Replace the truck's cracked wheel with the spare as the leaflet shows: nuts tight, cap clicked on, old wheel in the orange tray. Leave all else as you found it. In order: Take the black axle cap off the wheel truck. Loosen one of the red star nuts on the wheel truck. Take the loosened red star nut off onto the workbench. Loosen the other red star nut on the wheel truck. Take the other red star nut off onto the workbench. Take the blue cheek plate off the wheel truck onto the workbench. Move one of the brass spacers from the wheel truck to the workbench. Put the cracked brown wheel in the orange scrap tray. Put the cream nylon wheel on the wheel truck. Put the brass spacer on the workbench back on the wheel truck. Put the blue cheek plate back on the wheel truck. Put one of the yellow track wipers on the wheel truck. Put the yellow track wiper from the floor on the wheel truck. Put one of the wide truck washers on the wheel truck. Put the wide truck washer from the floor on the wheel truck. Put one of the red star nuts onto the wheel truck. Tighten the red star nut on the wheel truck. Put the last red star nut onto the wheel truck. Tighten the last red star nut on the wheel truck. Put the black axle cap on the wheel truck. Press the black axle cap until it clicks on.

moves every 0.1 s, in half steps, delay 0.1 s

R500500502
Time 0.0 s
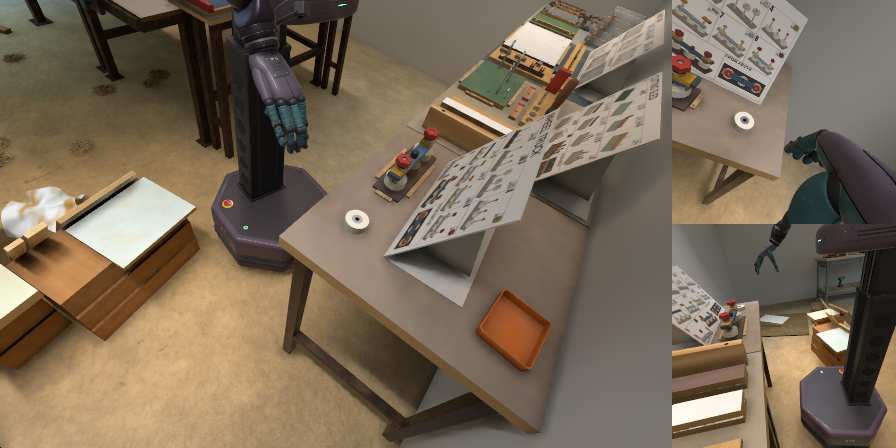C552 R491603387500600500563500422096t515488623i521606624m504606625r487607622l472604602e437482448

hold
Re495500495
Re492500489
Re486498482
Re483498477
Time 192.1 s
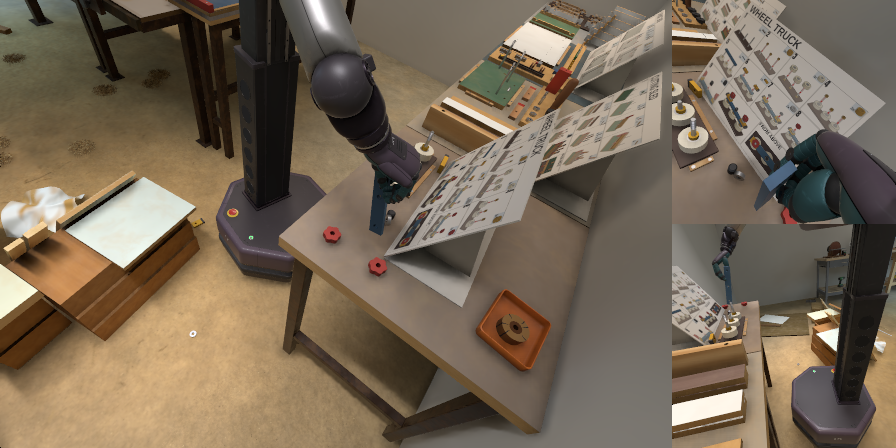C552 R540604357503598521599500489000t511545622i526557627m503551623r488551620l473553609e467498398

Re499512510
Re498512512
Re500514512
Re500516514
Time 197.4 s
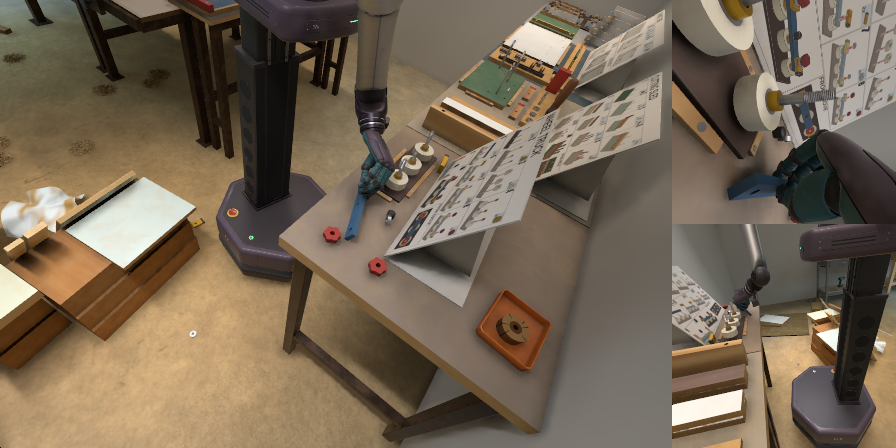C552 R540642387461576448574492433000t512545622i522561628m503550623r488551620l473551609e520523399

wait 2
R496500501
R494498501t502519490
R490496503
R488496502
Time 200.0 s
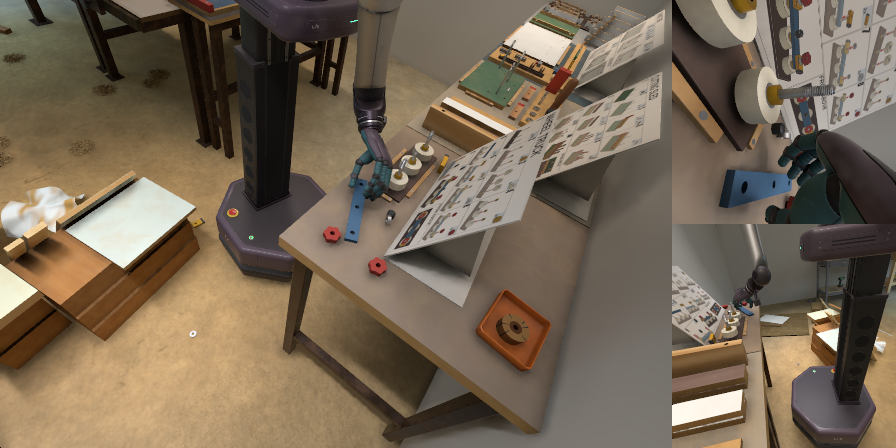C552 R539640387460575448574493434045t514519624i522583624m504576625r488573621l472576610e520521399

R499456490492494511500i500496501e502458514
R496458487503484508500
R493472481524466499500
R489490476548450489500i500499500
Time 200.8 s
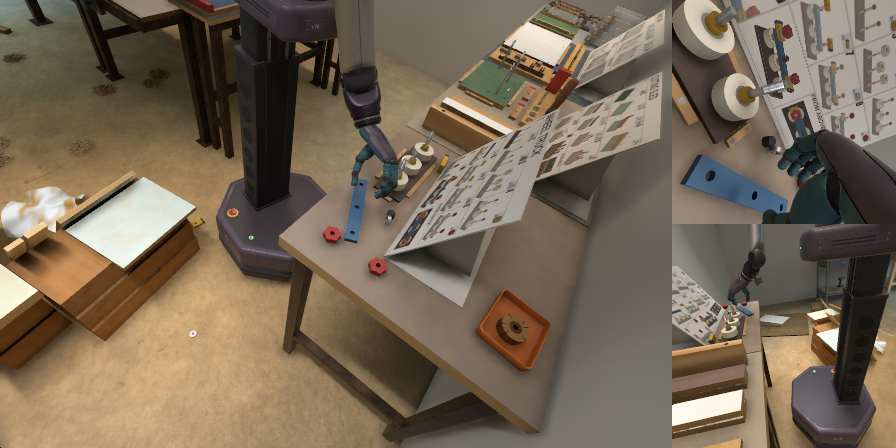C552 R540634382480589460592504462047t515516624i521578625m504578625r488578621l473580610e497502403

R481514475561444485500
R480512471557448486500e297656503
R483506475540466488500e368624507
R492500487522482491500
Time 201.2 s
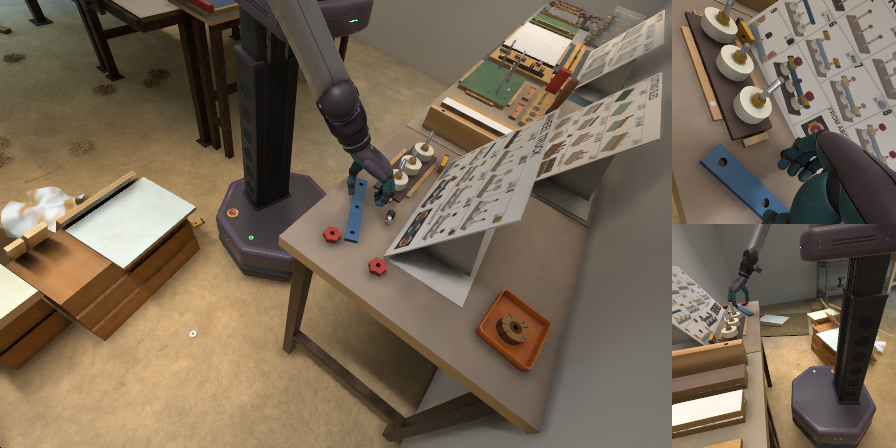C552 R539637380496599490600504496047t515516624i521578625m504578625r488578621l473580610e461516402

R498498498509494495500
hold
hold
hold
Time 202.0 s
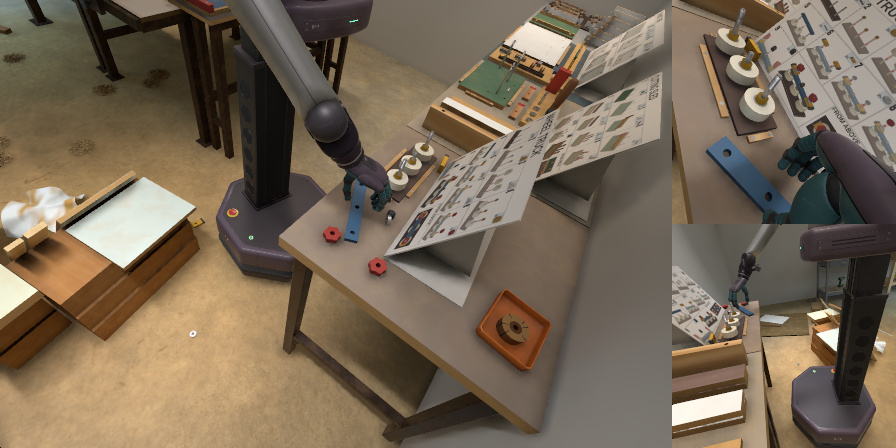C552 R538640379500600500600500504047t515516624i521578625m504578625r488578621l473580610e453527402

R496532501
R498522502
R500512502
hold
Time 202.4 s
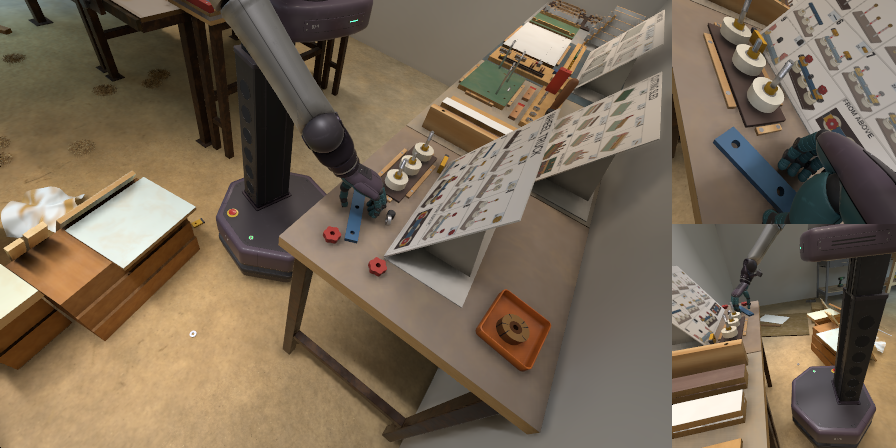C552 R537645379500600500600500504047t515516624i521578625m504578625r488578621l473580610e453532401

hold
hold
hold
Rt500506500i500495500m500494500r499495500l500496500
Rt500512500i500489500m500488500r499489500l500490500
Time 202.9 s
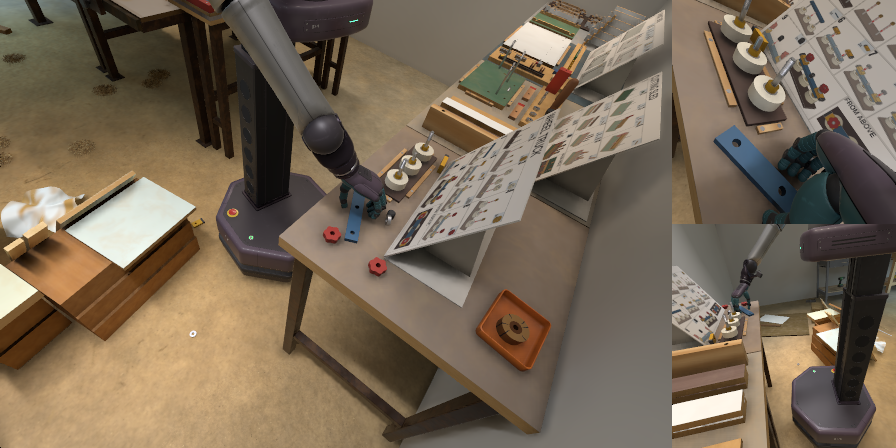C552 R537646379500600500600500504047t515516624i521578625m504578625r488578621l473580610e453532401

Rt500512500i500488500m500488500r500488500l500490500
Rt500511500i500489500m500490500r500490500l500490499
Rt501506498i499497499m500501499r500498500l500497500
Rt502517494i499493497m500500498
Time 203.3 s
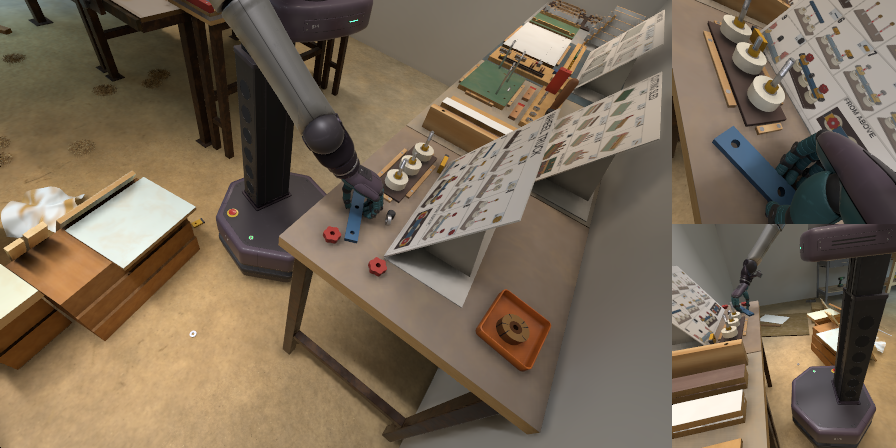C552 R537646379500600500600500504027t515525625i521568626m504566626r487564621l472567609e453532401

Rt503526490i499488495m500498497
R500496502t502523492
R500490502t502523492i500483496m500492498r500497500l500497500
R500482502
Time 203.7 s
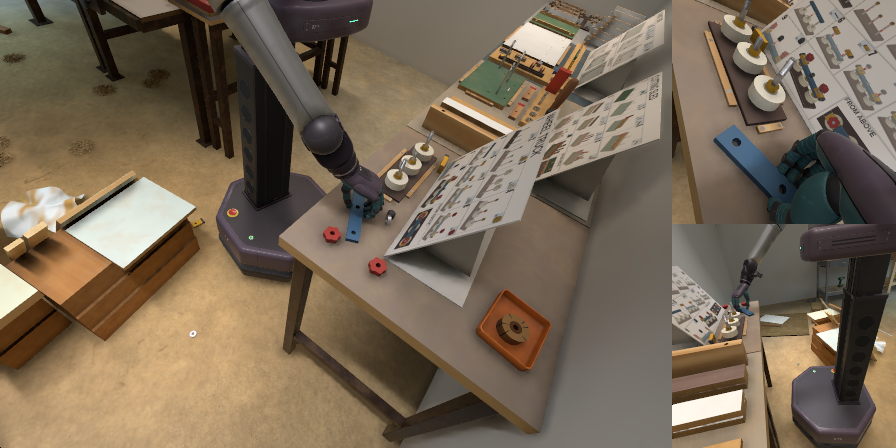C552 R537646379500600500600500504025t515529623i521570625m504568624r487566621l472568610e453533401

R500472502
R500464502t502523492i499482495r501496499
R502456502
R501462504
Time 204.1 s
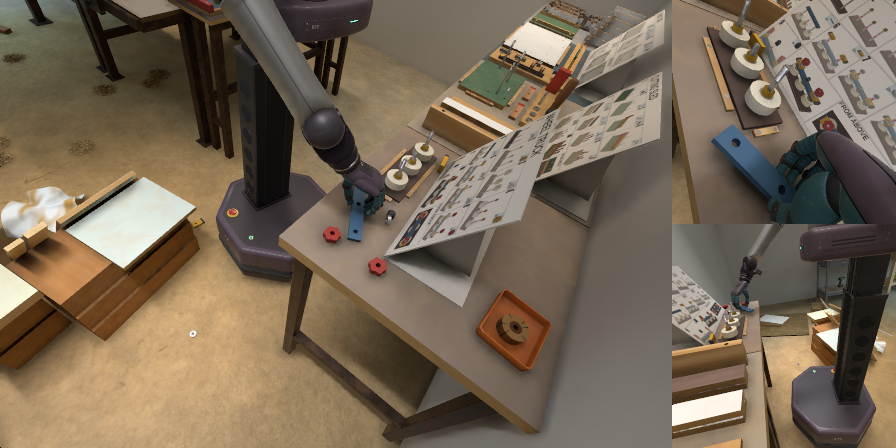C552 R537642379500600500600500504025t515528623i522569625m504567625r488562621l472565610e452530402

R500470502
R499482504
hold
hold
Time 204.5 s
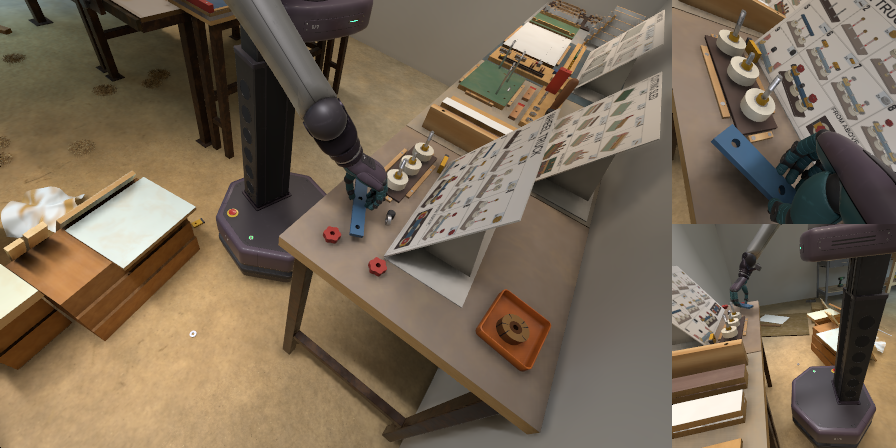C552 R537638379500600500600500504025t514528623i522569625m504567625r488561621l472565610e452526403

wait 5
R498496500
hold
Rt504524492i499483495m500492497r500498500
hold
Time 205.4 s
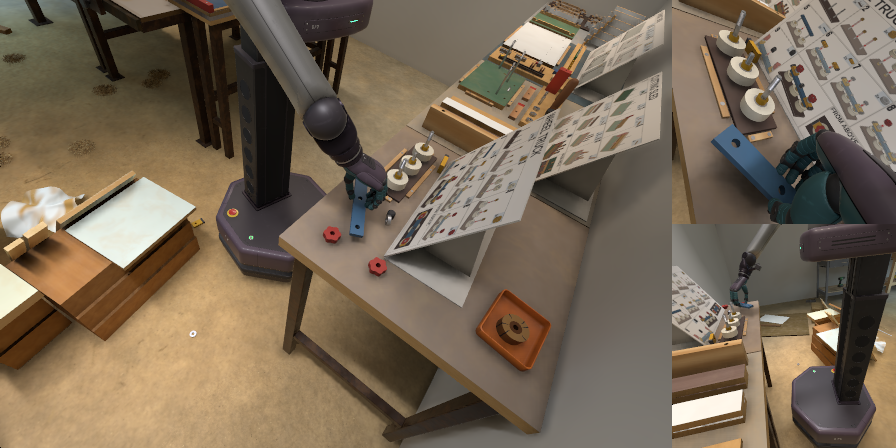C552 R537638378500600500600500504025t514528624i522569625m504567625r488561621l472565610e452526403

hold
R496484497498510500500
R491472491498524500500r500501500
R484472482498544502500
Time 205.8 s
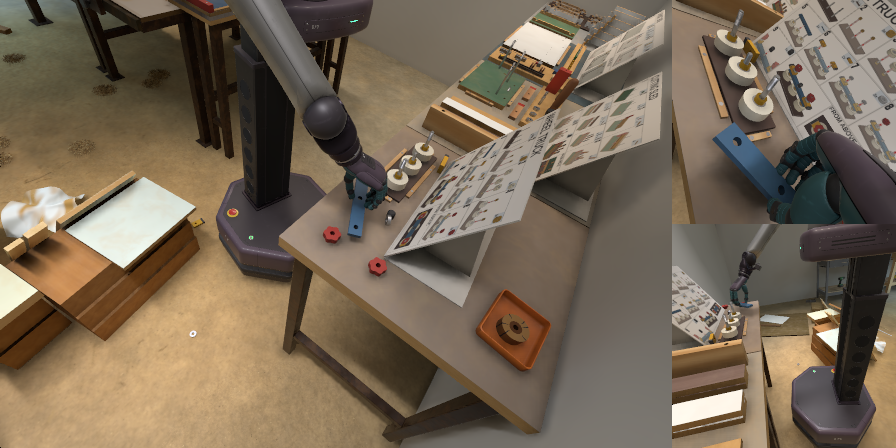C552 R537637378500600500600500502024t515528624i522569625m504566624r488561621l472565610e452525403

R481480475498564502500t503525491i498480494m501493498r500498499l500497500
R480490471495580503500
R478494469495590503500
R475498466493596505500t502514495i500493499m500495500l500502500
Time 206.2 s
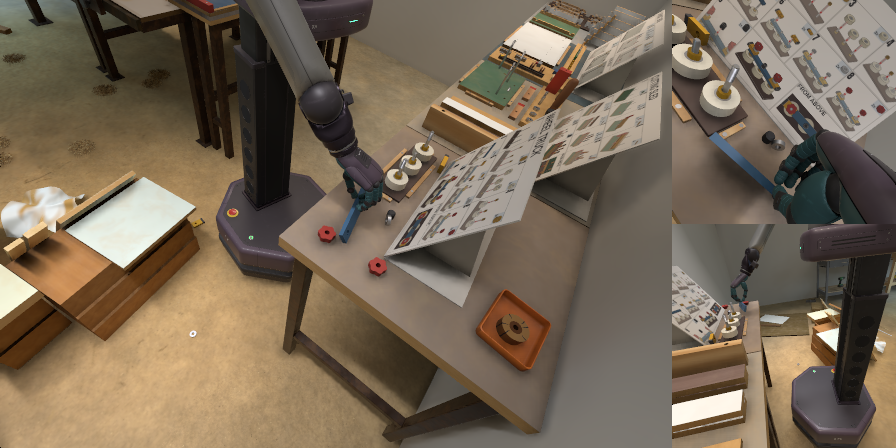C552 R534634374498600499593501465000t517545619i520555622m505559622r488559620l472563610e456515405

R471500463493600505500i500494499e632434495
R469498461493600505500t499489505i501505502m499504503r500504501
R476498472493574505500t499484506i501506502
hold
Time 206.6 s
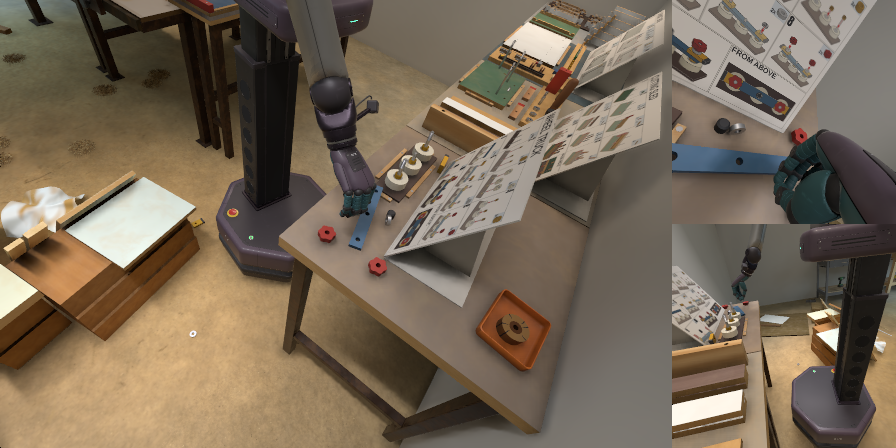C552 R529634367495600498559501419001t516542621i521558624m504559624r488561621l472565610e476503404

Rt499493502
Rm500501500
hold
R500498502500500500500
R500494502
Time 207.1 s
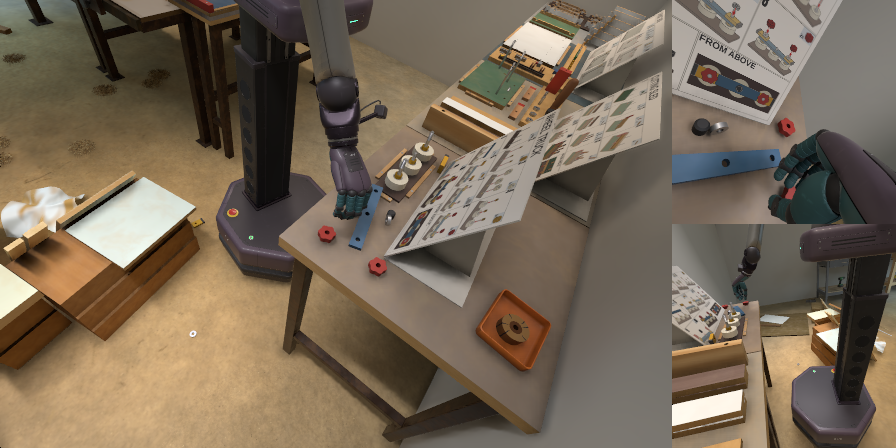C552 R528634366494600497550500413015t515532624i521562625m504562625r488563621l472565610e484500404

R500482502e500484500
R500466502e500468498
R500448502e500450500
R500436502e501438504
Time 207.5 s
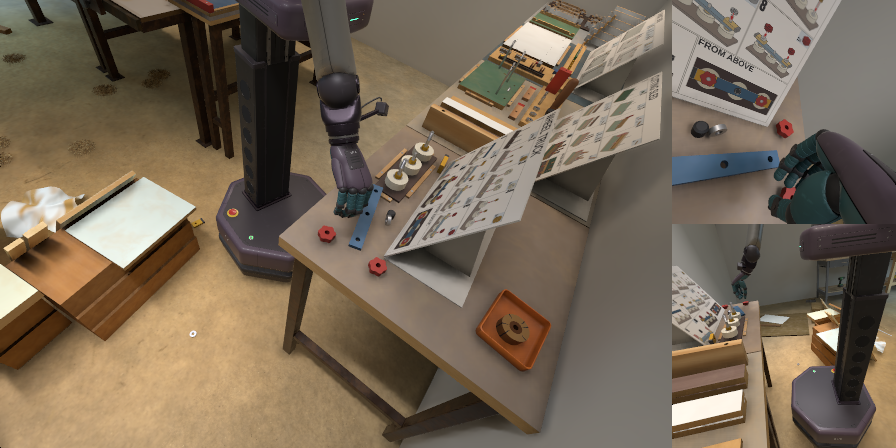C552 R528631366494600497550500413015t515532624i521562625m504562625r488563621l472565610e484498404

R498436502e501438504
R500438502e502440502
R500442502e502444500
R500442502e502444500
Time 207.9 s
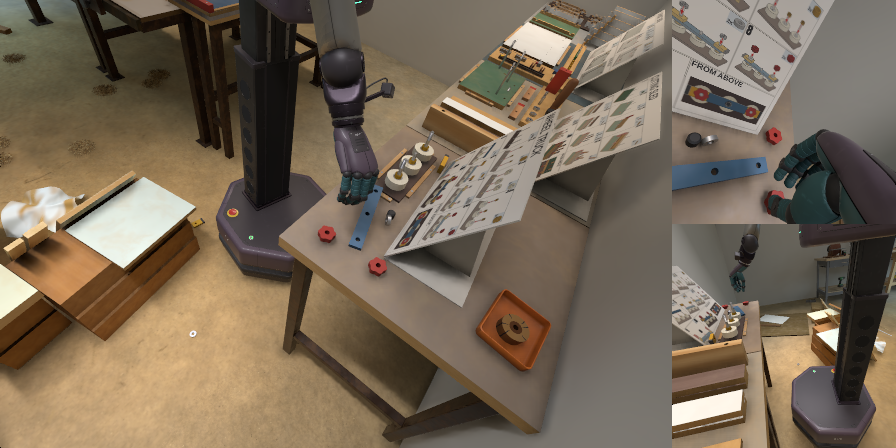C552 R528621366494600497550500413015t515532624i521562625m504562625r488563621l472565610e484487405

R500444502e500446500
R498446502e500448500
R498454502e499456496
R498470502e499470492
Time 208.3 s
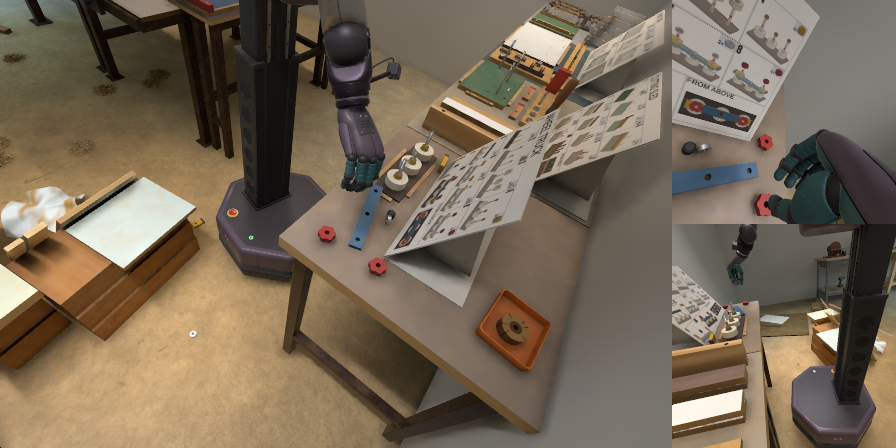C552 R528611366494600497550500413015t515532624i521562625m504562625r488563621l472565610e484478405

R500486502
hold
hold
hold
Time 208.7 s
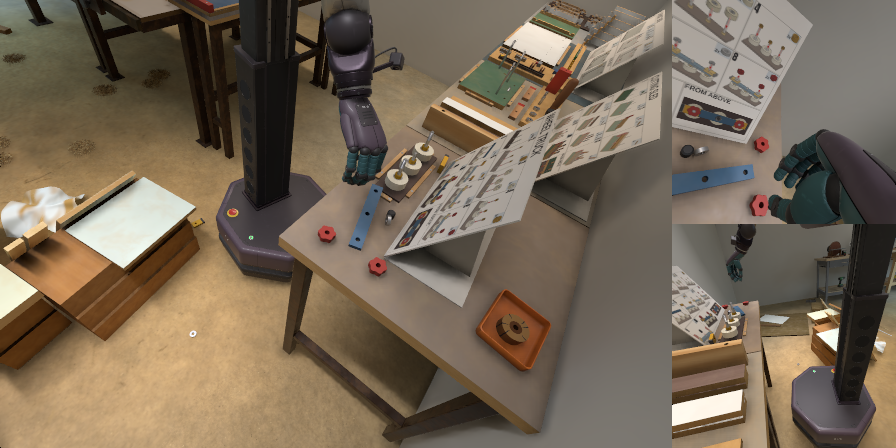C552 R528608366494600497550500413015t515532624i521562625m504562625r488563621l472565610e484474403

R503504505500522498500t500494500i500506500m500506500r500506500l500505499
R509512505501546496500t500487500i500512500m500512500r500512500l501510500
R519524509501578494500l500511500e593516489
R523530511501600494500t500493500l500507500e607528487
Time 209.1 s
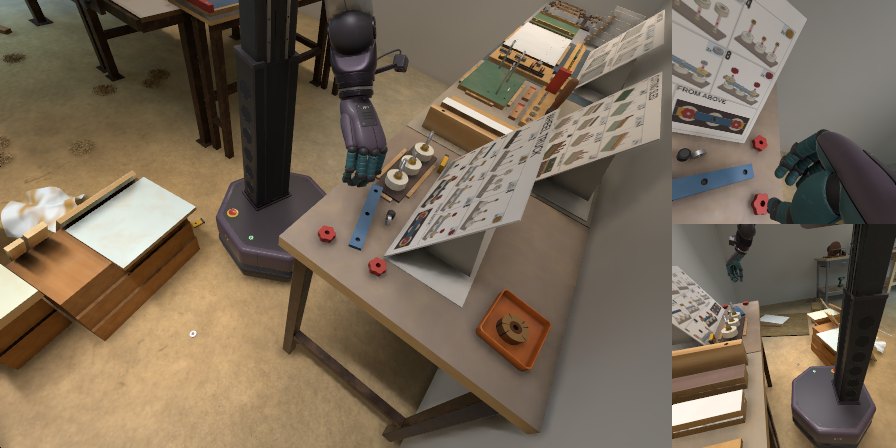C552 R528608366495600498541500409027t515526625i521568625m504568625r488568621l472570609e487475403

R524536516499614492500
R524538518497622492500
R523540520495624493500
R525540520495626495500e569574484
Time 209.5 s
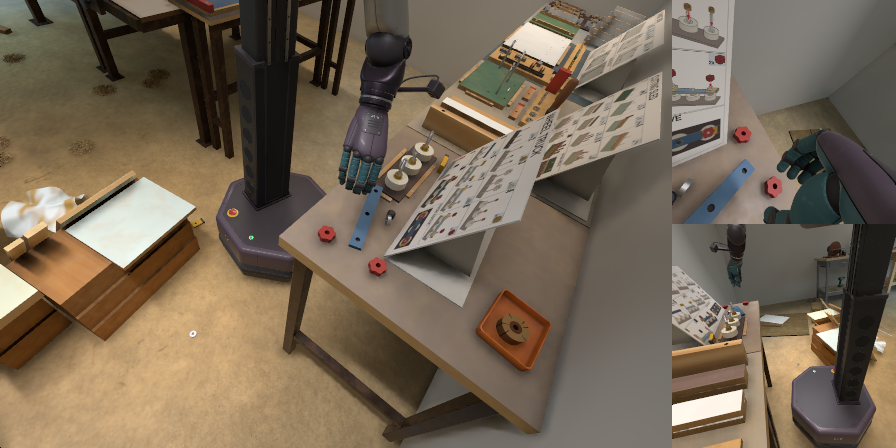C552 R533614367500600499480499402040t515519625i521574625m504574625r488574621l472577609e504481400

R525542520495626495500
R527542520495624495500
R527542520492622497500
R528542518492616497500
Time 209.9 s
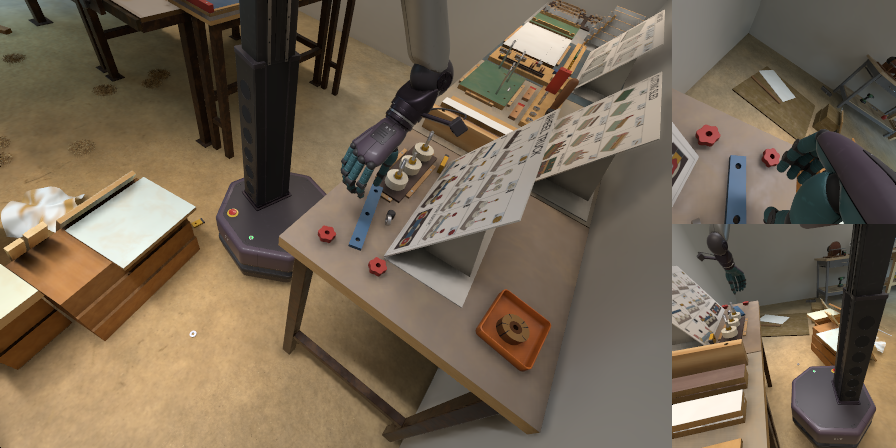C552 R537621370502600495419498441040t515519625i521574625m504574625r488574621l472577609e515494398

R522548513494596499500
R517554507498572500500
R510558501500548500500
R507554497500532500500
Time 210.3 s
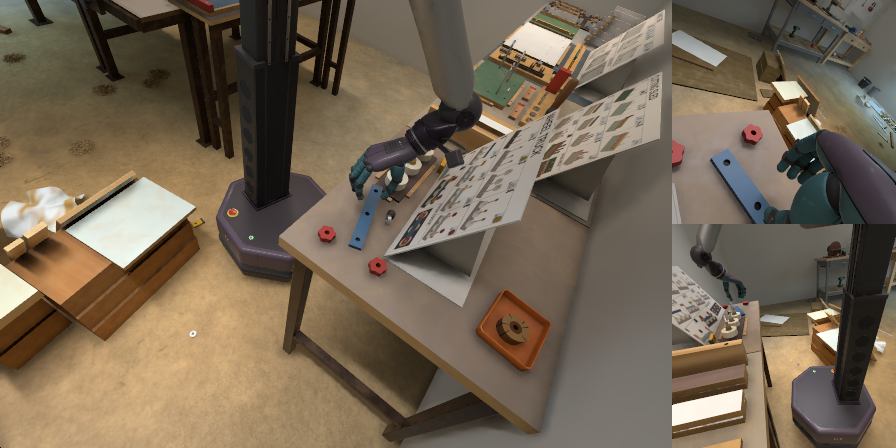C552 R542629372498600491400498497040t515519625i521574625m504574625r488574621l472577609e520509396

R504536499498518500500
hold
hold
hold
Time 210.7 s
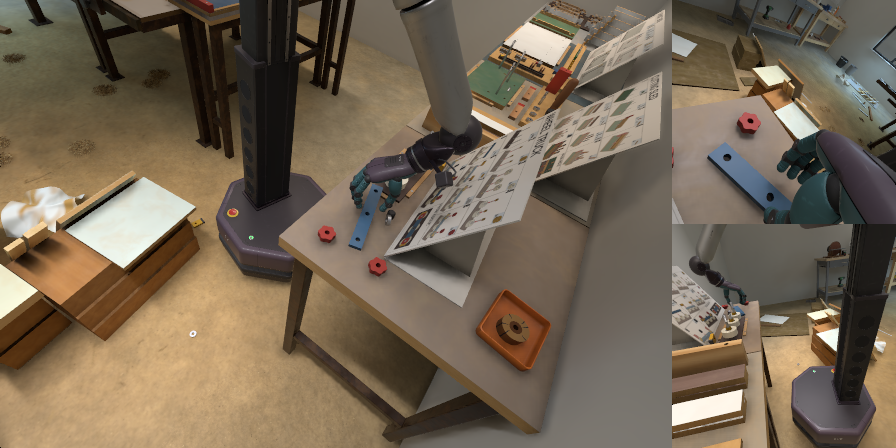C552 R543637371497600491401498512040t515519625i521574625m504574625r488574621l472577609e522518396

hold
hold
R498498500
R496498499
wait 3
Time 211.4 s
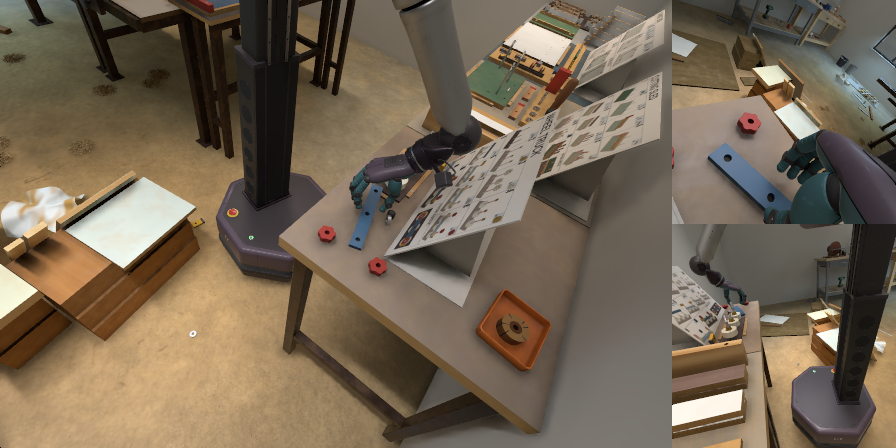C552 R543637371497600491401498512040t515519625i521574625m504574625r488574621l472577609e521517396

R500516502
R500534502
R497544504
R498542502
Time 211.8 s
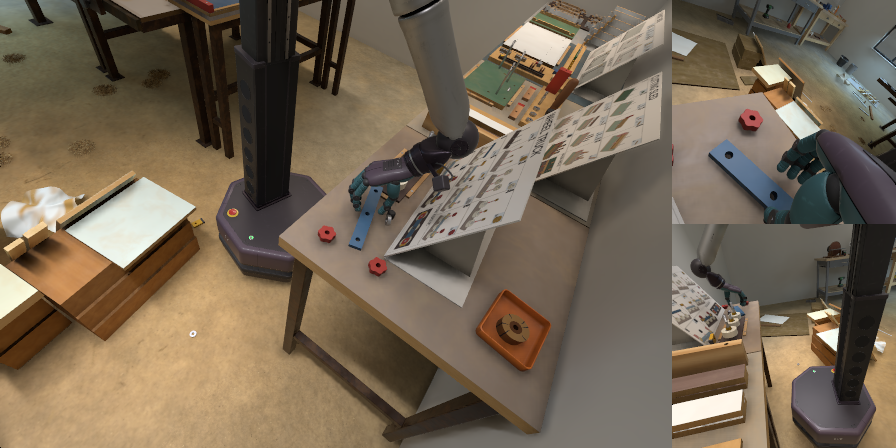C552 R543640371497600491401498512040t515519625i521574625m504574625r488574621l472577609e522520396

R498532502
R500524502
hold
hold
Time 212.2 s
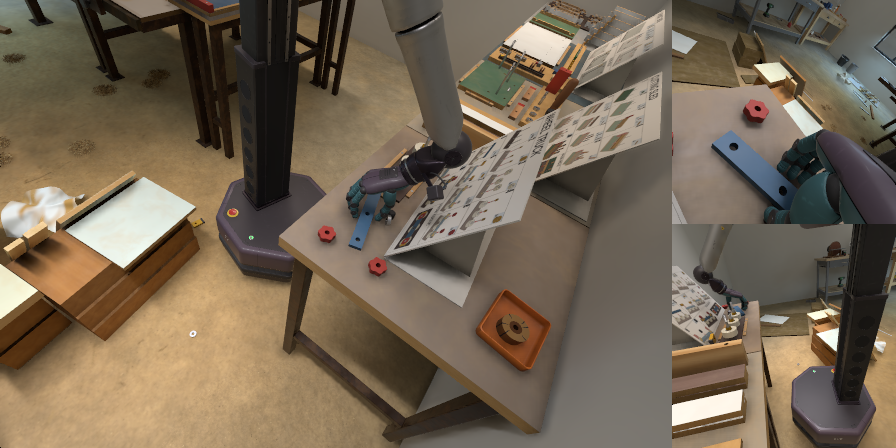C552 R543646371497600491401498512040t515519625i521574625m504574625r488574621l472577609e523525397

R498502502
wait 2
Rt501512500i500488500m500489500r500489500l500489500
hold
Rt501506499i500498500m501500500r500495500l500495500
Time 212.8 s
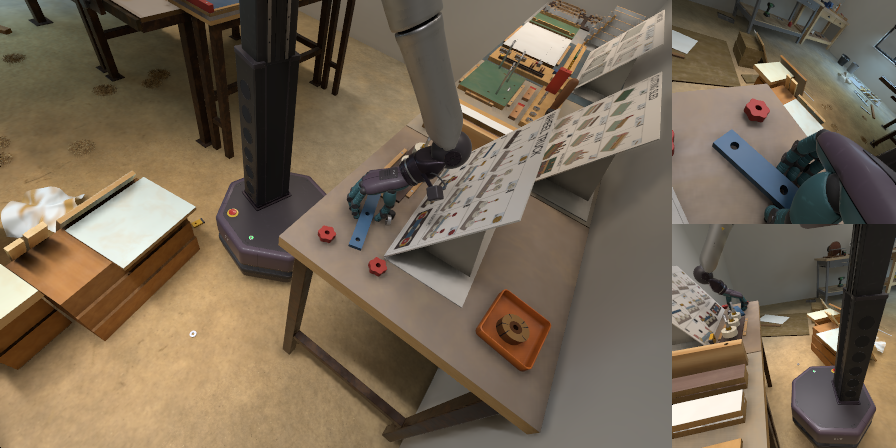C552 R543646371497600491401498512030t515523625i521569626m504568625r488569621l472571610e523525397

Rt501513496i499496498m500503499
Rt502523492i499490496m500499498
Rt503525491i499488496m500495498
R498498502t503524492i500483495m500492498r500499500l500499500
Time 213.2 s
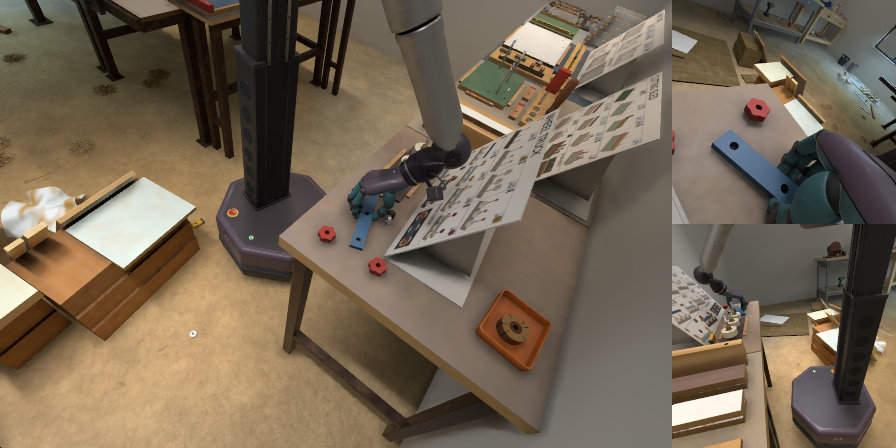C552 R543646371497600491401498512025t515529623i521570625m504568624r488567621l472569609e523526397

R498494502i500482495r500497500l500497500
R498488502
R498480502t502523492
R498468500498500500500r500496499
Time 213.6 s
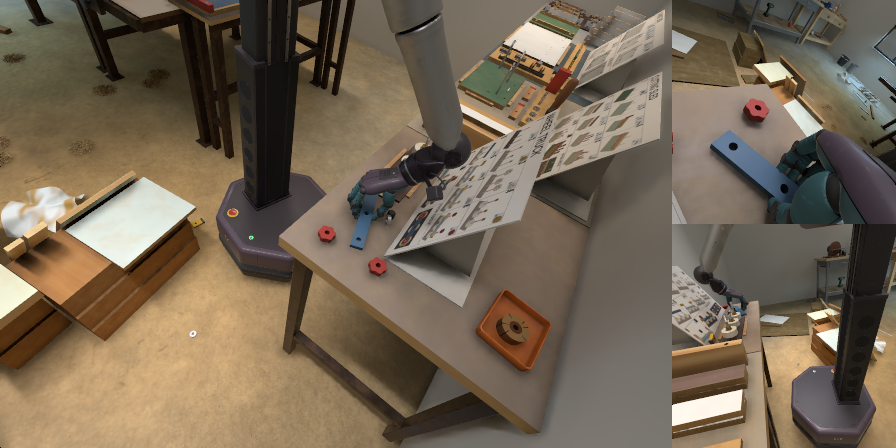C552 R542646372497600491401498512025t515529624i521569625m504567624r488566622l472566609e523525397

R500460500496500501500
R500454502494500501500
R500454502
R498464502
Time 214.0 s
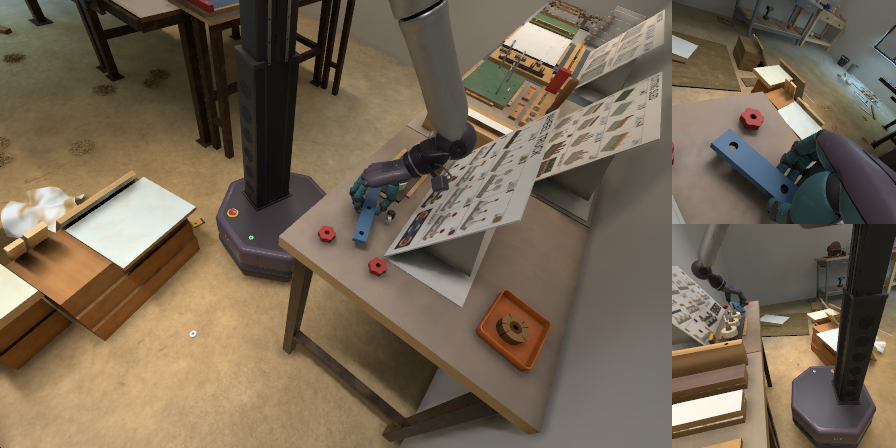C552 R543639371496599489401498512025t515528624i522569625m504567624r488565622l472566609e523520396

R498478502
hold
hold
hold
R492494501500472500500
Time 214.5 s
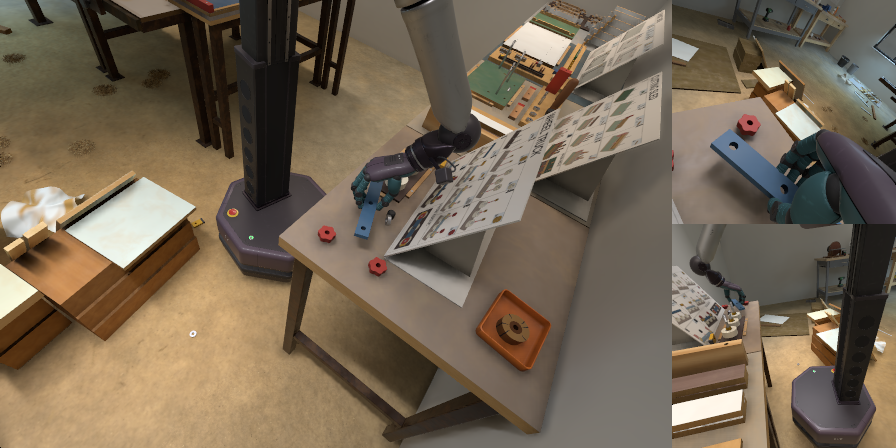C552 R543636372496599488401498512025t515528624i522569625m504567624r488565622l472566609e522517396

R484492502500442500500
R475490502500414500500
R473490504500402500500
R473488502500394502500
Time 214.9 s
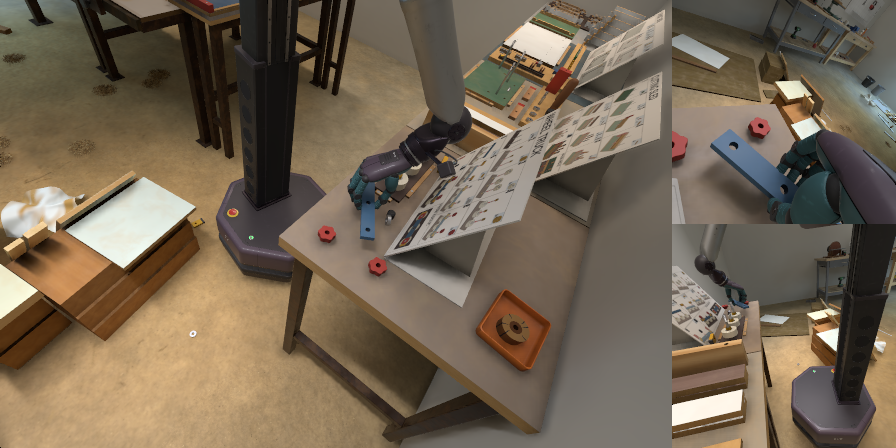C552 R541636371500599488401498486025t515528624i522569625m504567624r488565622l472566609e522512396

R475488502500392502500
R479486503500390500500
R483484504500392500500e481456503
R490480503500392500500e462462497
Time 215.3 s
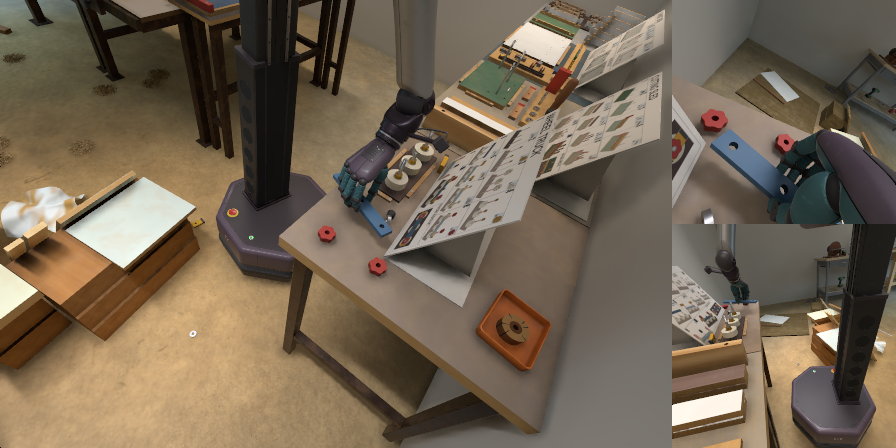C552 R537634371506599489429497430025t515528624i522569625m504567624r488565622l472566609e522502398

R493480503500392500500e441470489
R495478503500390500500
R496478501500390498500
R498476502500390498500m501494498r500496498
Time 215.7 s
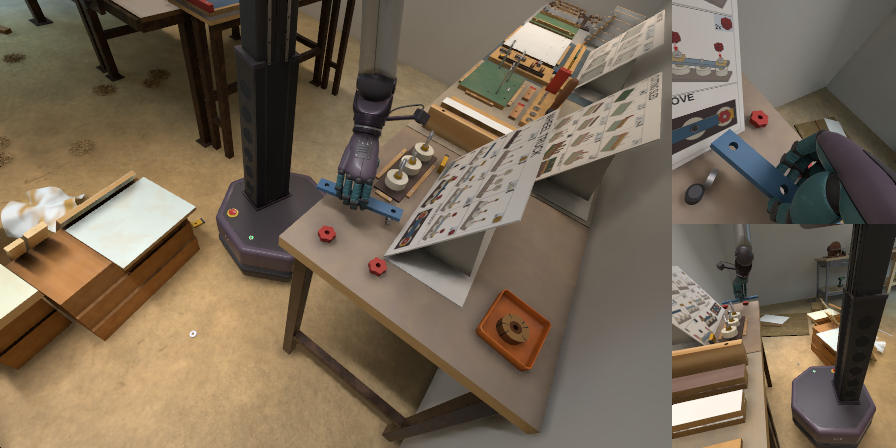C552 R536632372511599496485497401025t515528624i522569625m504567624r488565622l472566609e514496397

R502472500500390498500
R512462504500390498500
R523452507500392498500e332500504
R536442513498400498500e320516512
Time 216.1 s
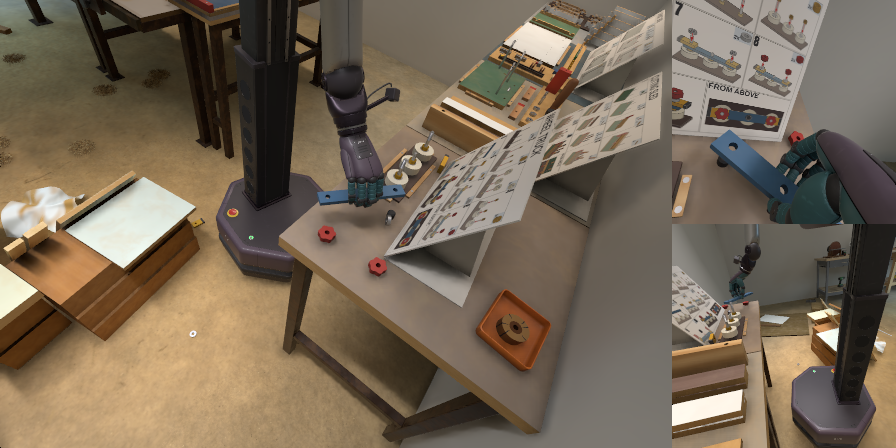C552 R537628373511599505549499413025t515528624i522569625m504567624r487564621l472566609e494492395

R547440521496414497500
R560450535496440499500
R575464553496466499500
R588478573498486498500
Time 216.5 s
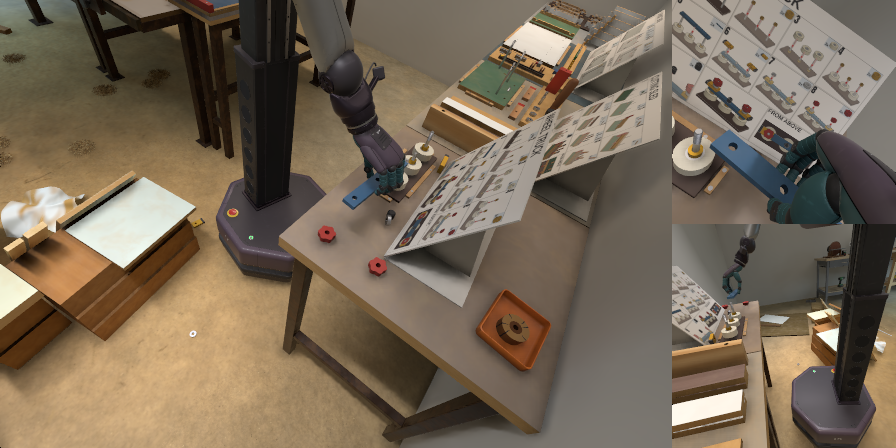C552 R544620377507599510586498449025t515528624i522569625m504567624r487564621l472566609e470495397

R593488584
R584494587
R573498583
R567500582
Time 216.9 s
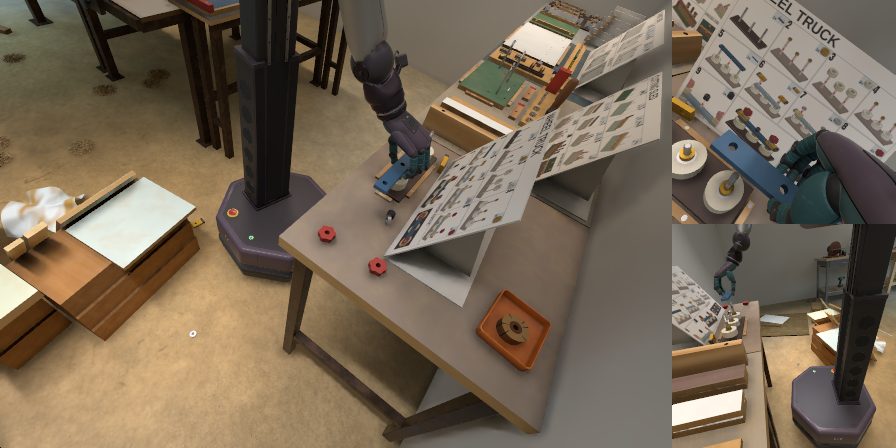C552 R559618390508599510589497455025t515528624i522569625m504567624r487564621l472566609e493487397

R563502582
R563504584
R559506581
R552504570
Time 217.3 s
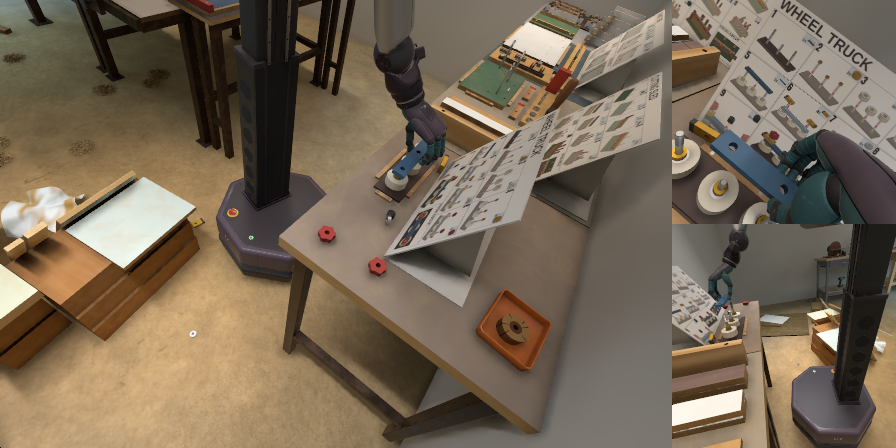C552 R571619404508599510589497454025t515528624i522569625m504567624r487564621l472566609e514485401

R540502556
R523500534
hold
hold
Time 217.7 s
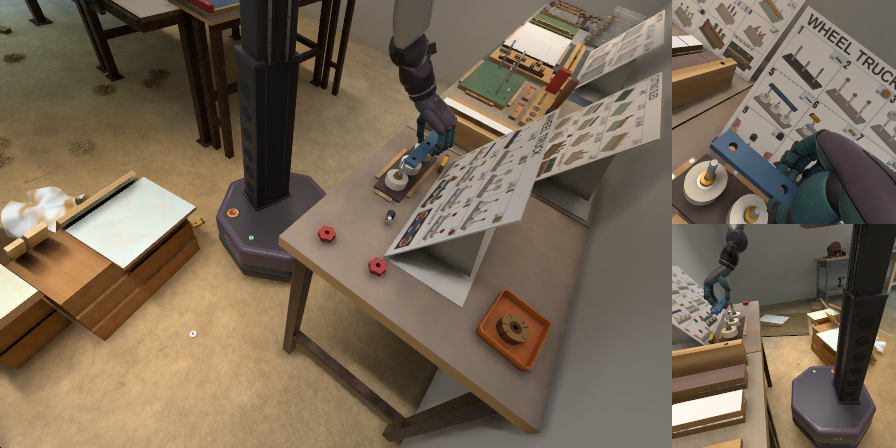C552 R579620414508599509589497454025t515528624i522569625m504567624r487564621l472566609e527485405

R498496502
hold
hold
hold
R489496506500498502500
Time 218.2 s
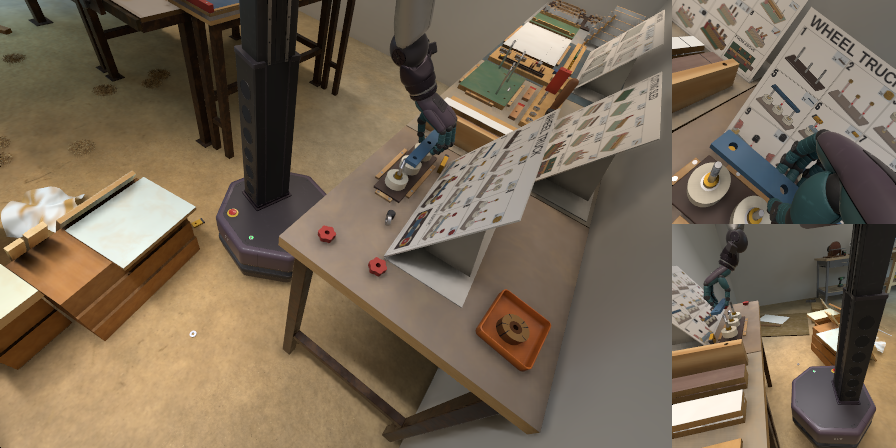C552 R579620415508599509589497454025t515528624i522569625m504567624r487564621l472566609e528486406

R482498512
R478500515499498504500
R478502515500500502500
hold
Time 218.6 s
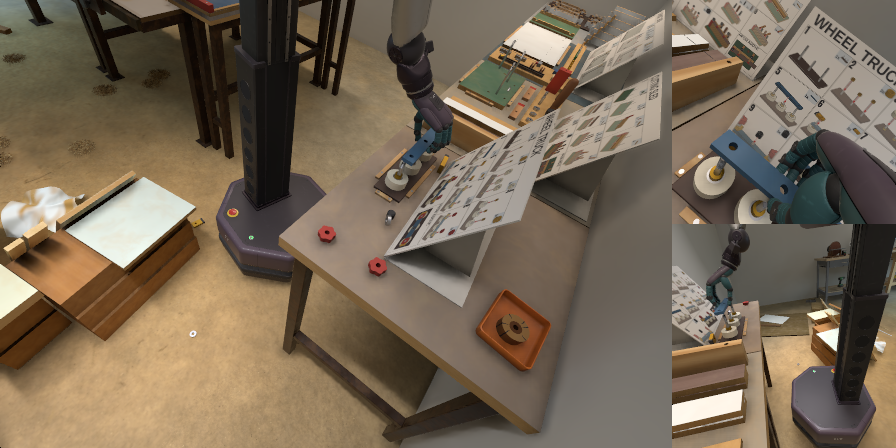C552 R577620416506599509589499455025t515528624i522569625m504567624r487564621l472566609e528485406

hold
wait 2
R498500502
R496502501
R496506501
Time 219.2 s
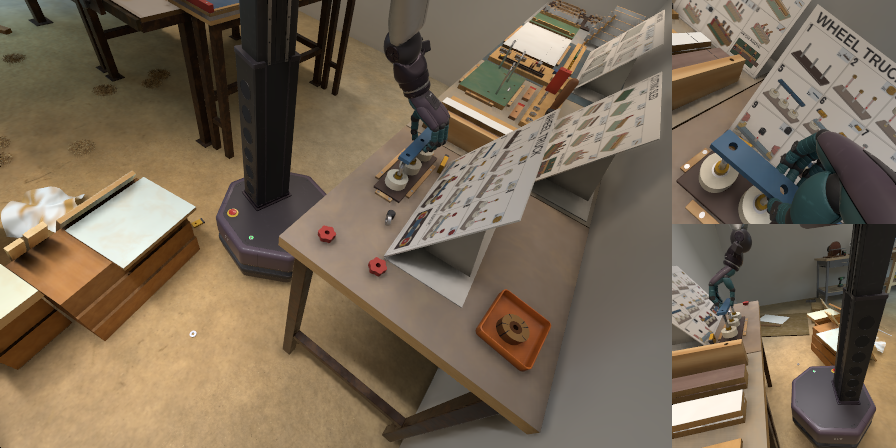C552 R575621417506599509589499455025t515528624i522569625m504567624r487564621l472566609e528486406

R498506500
R498510500
R498512500
R498510502
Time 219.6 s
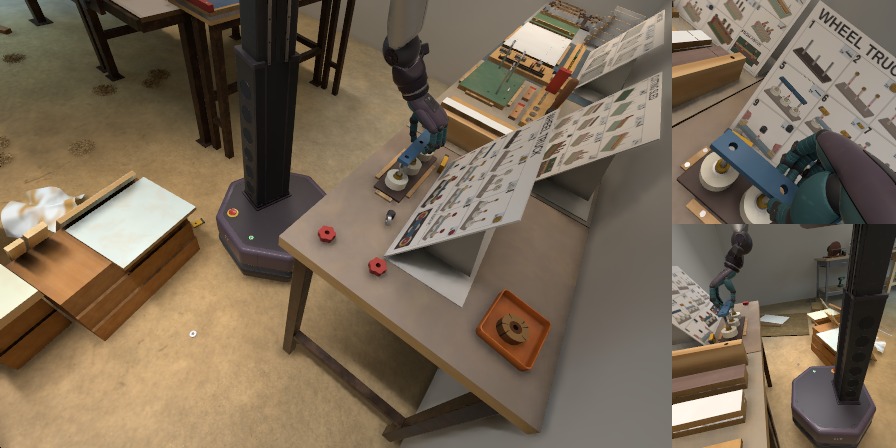C552 R575623417506599509589499455025t515528624i522569625m504567624r487564621l472566609e528488405

hold
hold
hold
R498502500
R498508500
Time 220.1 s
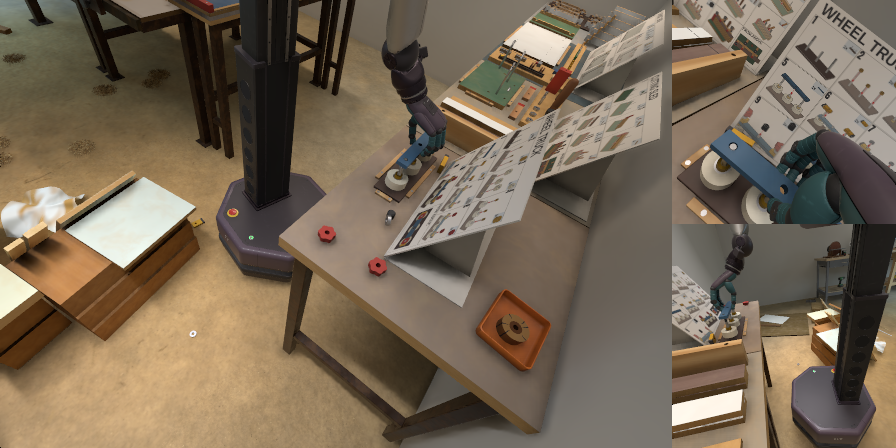C552 R575624417506599509589499455025t515528624i522569625m504567624r487564621l472566609e529489405

hold
R498502500498502500500
hold
hold
